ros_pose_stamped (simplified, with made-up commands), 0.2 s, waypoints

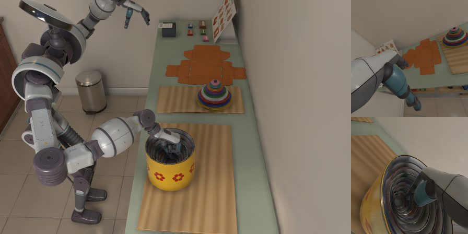R 681 -349 133, 2 -20 -98, 100 6 1, 0, tips 13 63 147, 27 54 151, 8 55 83. L 404 555 370, 0 0 -100, -92 -38 0, 119, tips 21 14 152, 30 -130 154, 6 -130 154. Base. Camera 796 -1473 1373, -6 75 -66, 100 6 -2
right_pose: {position: {x: 0.6807, y: -0.3494, z: 0.1329}, orientation: {x: 0.682, y: 0.725, z: -0.066, w: 0.076}}
right_gripper: {position: 0.0000}
right_thumb: {thumb_x: 0.0131, thumb_y: 0.0631, thumb_z: 0.1472}
right_index: {index_x: 0.0271, index_y: 0.0536, index_z: 0.1507}
right_middle: {middle_x: 0.0084, middle_y: 0.0554, middle_z: 0.0833}
left_pose: {position: {x: 0.4038, y: 0.5550, z: 0.3701}, orientation: {x: -0.831, y: 0.556, z: 0.001, w: 0.001}}
left_gripper: {position: 0.1190}
left_thumb: {thumb_x: 0.0214, thumb_y: 0.0135, thumb_z: 0.1519}
left_index: {index_x: 0.0299, index_y: -0.1296, index_z: 0.1536}
left_middle: {middle_x: 0.0058, middle_y: -0.1301, middle_z: 0.1545}
base: {forward: 0.0000, left: 0.0000, turn_left: 0.000}

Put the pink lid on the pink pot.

right_pose: {position: {x: 0.6796, y: -0.3488, z: 0.1683}, orientation: {x: 0.685, y: 0.728, z: -0.022, w: 0.027}}
right_thumb: {thumb_x: 0.0237, thumb_y: 0.0801, thumb_z: 0.1402}
right_index: {index_x: 0.0312, index_y: 0.0361, index_z: 0.1418}
right_middle: {middle_x: 0.0087, middle_y: 0.0552, middle_z: 0.0800}
left_pose: {position: {x: 0.4038, y: 0.5546, z: 0.3695}, orientation: {x: -0.828, y: 0.560, z: 0.000, w: 0.003}}
base: {forward: 0.0000, left: 0.0004, turn_left: 0.000}
